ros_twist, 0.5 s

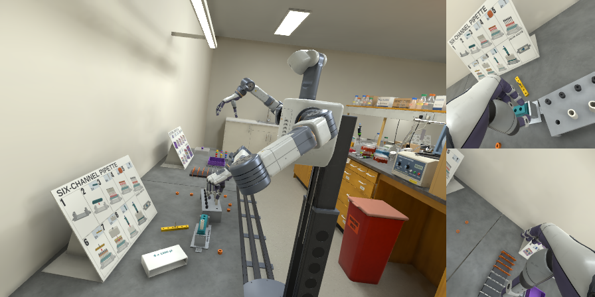R 376 -409 462, 0 0 -100, 100 0 0, 96, tips 15 -12 123, 21 106 124, 4 106 125, -13 107 122, -28 104 102. L 412 90 136, 1 0 -100, -98 -22 -1, 10, tips 15 -29 124, 15 -64 126, 7 -44 71, -10 -40 65, -21 -39 58. Base. Camera 434 1026 565, -4 -98 -22, -99 2 12

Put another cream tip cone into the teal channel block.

right_twist: {linear: {x: 0.000, y: 0.000, z: 0.000}, angular: {x: 0.00, y: 0.00, z: 0.00}}
right_gripper: {position: 0.096}
right_thumb: {thumb_x: 0.000, thumb_y: 0.000, thumb_z: 0.000}
right_index: {index_x: 0.000, index_y: 0.000, index_z: 0.000}
right_middle: {middle_x: 0.000, middle_y: 0.000, middle_z: 0.000}
right_ring: {ring_x: 0.000, ring_y: 0.000, ring_z: 0.000}
right_little: {little_x: 0.000, little_y: 0.000, little_z: 0.000}
left_twist: {linear: {x: -0.034, y: -0.135, z: -0.037}, angular: {x: 0.00, y: 0.00, z: 0.00}}
left_gripper: {position: 0.009}
left_thumb: {thumb_x: 0.000, thumb_y: 0.000, thumb_z: 0.000}
left_index: {index_x: 0.000, index_y: 0.000, index_z: 0.000}
left_middle: {middle_x: 0.000, middle_y: 0.002, middle_z: 0.004}
left_ring: {ring_x: 0.000, ring_y: 0.000, ring_z: 0.000}
left_little: {little_x: 0.000, little_y: 0.000, little_z: 0.000}
cmd_vel: {linear: {x: 0.000, y: 0.000}, angular: {z: 0.000}}
